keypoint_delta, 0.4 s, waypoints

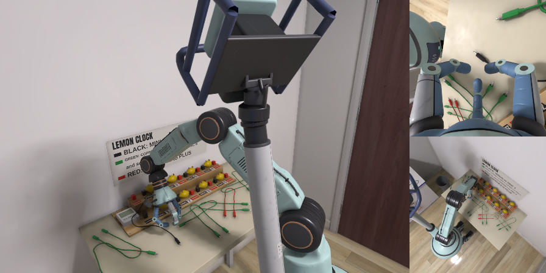R -148 631 763, 30 86 -40, -46 50 74, 28, tips 0 -22 133, 19 11 133, -19 11 133. Base. Camera 697, -1 34 94, 100 4 0

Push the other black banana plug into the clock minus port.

R504504503497492487494500491t500500500i500500500m499500499
